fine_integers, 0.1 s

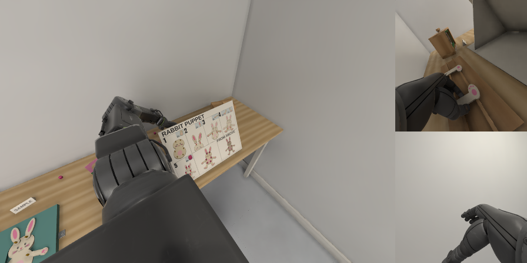R 541 -278 548, 75 63 -21, 65 -76 5, 81, tips 13 -10 103, 18 89 104, 3 90 105, -11 90 102, -24 88 86. L 313 640 18, 1 -24 -97, -100 -5 1, 5, tips 13 -28 104, 13 -54 105, 6 -37 55, -8 -33 49, -18 -33 45. Base. Head 56 46. Camera 97 68 670, 39 58 -72, 83 -56 0
54062,-27841,54754,-20239,-7968,-16667,8060,1253,-1036,10329,1775,8901,10427,330,8964,10528,-1055,8992,10217,-2366,8786,8575,31268,63990,1817,21396,-20434,2559,502,1289,-2783,10389,1316,-5426,10481,573,-3663,5520,-783,-3337,4949,-1753,-3256,4479,0,0,0,9783,8037

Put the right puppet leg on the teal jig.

54059,-27826,54758,-20235,-7962,-16665,8060,1252,-1034,10329,1776,8898,10428,330,8961,10529,-1056,8989,10218,-2366,8784,8577,31242,64013,2318,21397,-20435,2558,0,1414,-4243,9910,1518,-4004,10019,570,-3661,5439,-791,-3347,4877,-1736,-3251,4408,7,0,0,9763,8037
